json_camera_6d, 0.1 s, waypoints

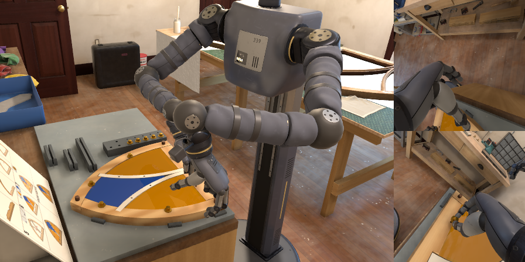R -2 146 1160, -2 89 45, 56 38 -74, 1, tips 15 35 124, 17 58 125, 7 45 63, -10 43 56, -22 42 51. L 4 175 859, -36 77 53, -88 -46 8, 84, tips 3 26 116, 21 -73 126, 2 -74 126, -10 -40 67, -22 -39 60. Base. Camera 761, 3 -88 -47
{"right": {"position": [-0.002, 0.146, 1.160], "rotation": [0.830, -0.241, 0.503, 0.557, 0.384, -0.736], "gripper": 0.001, "thumb": [0.015, 0.035, 0.124], "index": [0.017, 0.058, 0.125], "middle": [0.007, 0.045, 0.063], "ring": [-0.010, 0.043, 0.056], "little": [-0.022, 0.042, 0.051]}, "left": {"position": [0.004, 0.175, 0.859], "rotation": [-0.305, 0.441, -0.844, -0.883, -0.462, 0.077], "gripper": 0.084, "thumb": [0.003, 0.026, 0.116], "index": [0.021, -0.073, 0.126], "middle": [0.002, -0.074, 0.126], "ring": [-0.010, -0.040, 0.067], "little": [-0.022, -0.039, 0.060]}, "base": [0.000, 0.000, 0.000]}

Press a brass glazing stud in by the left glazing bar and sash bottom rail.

{"right": {"position": [-0.003, 0.148, 1.161], "rotation": [0.830, -0.238, 0.504, 0.557, 0.382, -0.737], "gripper": 0.000, "thumb": [0.016, 0.040, 0.122], "index": [0.017, 0.053, 0.124], "middle": [0.007, 0.045, 0.063], "ring": [-0.010, 0.043, 0.056], "little": [-0.022, 0.042, 0.051]}, "left": {"position": [0.004, 0.174, 0.861], "rotation": [-0.305, 0.441, -0.844, -0.883, -0.462, 0.078], "gripper": 0.083, "thumb": [0.003, 0.025, 0.115], "index": [0.021, -0.072, 0.126], "middle": [0.002, -0.074, 0.126], "ring": [-0.010, -0.040, 0.066], "little": [-0.021, -0.039, 0.059]}, "base": [0.000, 0.000, 0.000]}
